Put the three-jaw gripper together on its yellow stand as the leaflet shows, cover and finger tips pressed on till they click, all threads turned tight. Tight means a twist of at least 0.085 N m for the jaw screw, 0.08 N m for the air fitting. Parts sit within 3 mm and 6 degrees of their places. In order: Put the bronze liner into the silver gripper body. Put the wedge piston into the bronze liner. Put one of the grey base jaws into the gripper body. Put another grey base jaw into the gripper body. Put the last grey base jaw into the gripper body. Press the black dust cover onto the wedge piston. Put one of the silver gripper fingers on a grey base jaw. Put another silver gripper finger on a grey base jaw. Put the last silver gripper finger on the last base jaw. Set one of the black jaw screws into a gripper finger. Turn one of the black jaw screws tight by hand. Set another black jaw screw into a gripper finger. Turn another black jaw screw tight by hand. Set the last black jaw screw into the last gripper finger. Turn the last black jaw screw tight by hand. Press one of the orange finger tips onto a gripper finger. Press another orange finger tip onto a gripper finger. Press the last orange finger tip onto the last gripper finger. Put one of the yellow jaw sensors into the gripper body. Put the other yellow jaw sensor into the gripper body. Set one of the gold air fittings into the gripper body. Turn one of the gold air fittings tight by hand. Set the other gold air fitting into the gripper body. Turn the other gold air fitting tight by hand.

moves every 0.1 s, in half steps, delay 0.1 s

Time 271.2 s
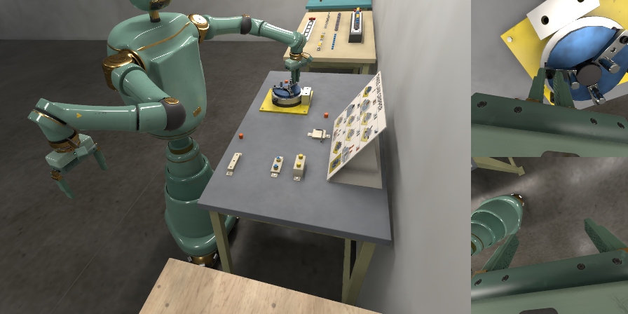C539 R381639400500600500455500411110e443606430 L565681619500600500427500432016e502609650

L500498500500382500500
L499500501500384500500
L499500501500384500500
L500498500500384500500
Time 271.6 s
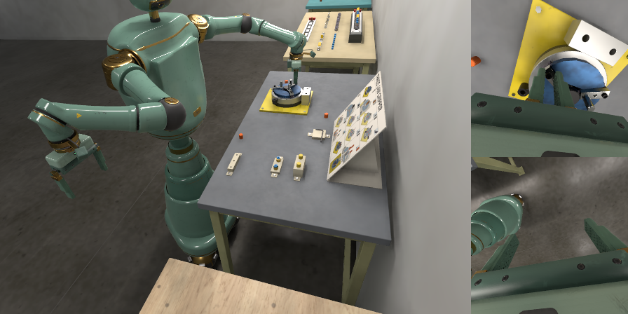C539 R381639400500600500455500411110e443606430 L565681619500600500508500400016e502608650

L500498500500384500500
L500500500500382500500
L499500501501382499500
L497498500501384499500
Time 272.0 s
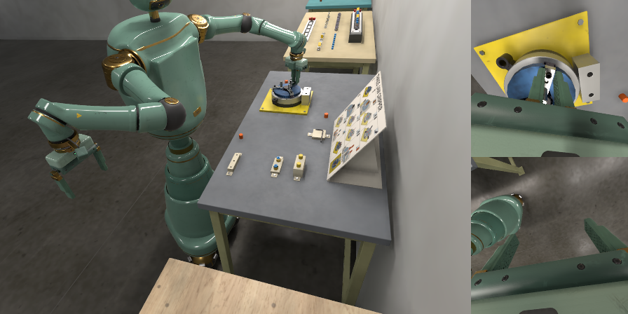C539 R381639400500600500455500411110e443606430 L565681619500600500583500444016e503607650

L500498500500392500500
L500498500500434500500
L500500500500476500500
hold
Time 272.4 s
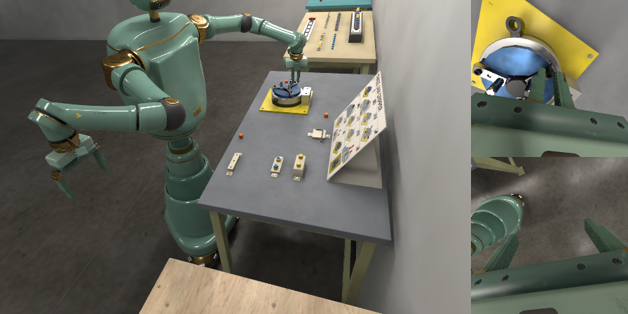C539 R381639400500600500455500411110e443606430 L565681619500600500600500504016e503607650

hold
L499498499500552500485
L500498500500600500500e500496500
L500500500499616499500
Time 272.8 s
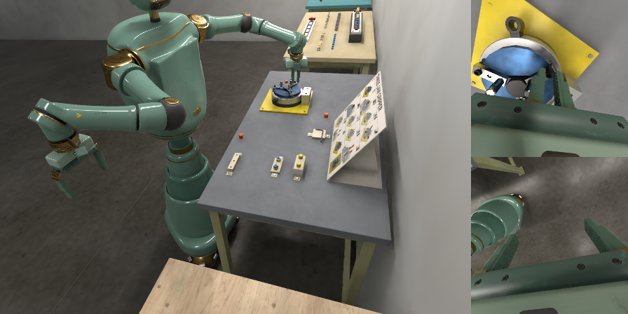C539 R381639400500600500455500411110e443606430 L565681619500600500598500478009e503607650

L499500501500616500500
L499500501500618500500
L500500500499618501500
L500500500500618500500
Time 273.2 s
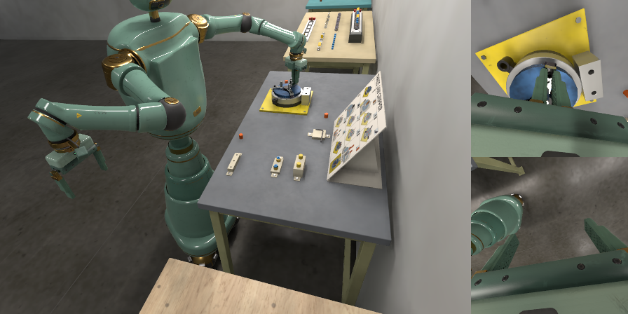C539 R381639400500600500455500411110e443606430 L565681619500600500544500410009e502608650

L500498500500616500500
L500498500500616500500
L500498500500618500500
L499498499500618500500
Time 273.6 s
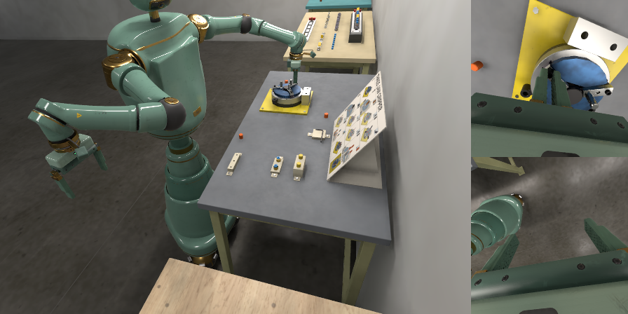C539 R381639400499600500455500411110e443606430 L565681619500600500468500405009e502609650

L499498499500616500500
L501498499500616500500e501498499
L500498500500618500500
L500498500500618500500
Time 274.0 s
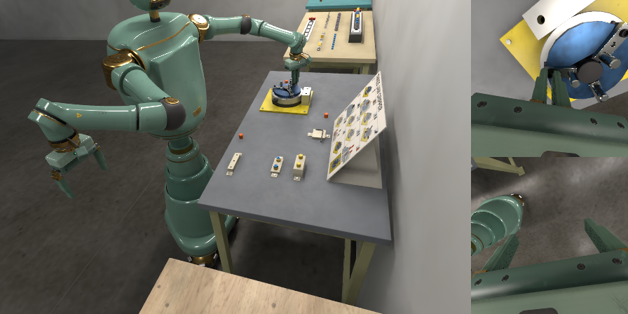C539 R381639400500600500455500411110e443606430 L565681619500600500406500466009e502609650

L499498499499616501500
L499498499499616501500
L500498500500616500500
L500498500499616499500
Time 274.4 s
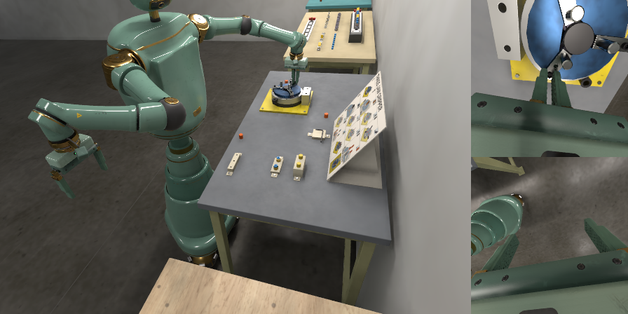C539 R381639400499600500455500411110e443606430 L565681619500600500421499562009e502610650

L500498500499618499500
L500498500500618500500
L500498500500616500500
L499498501500616500500e503498500
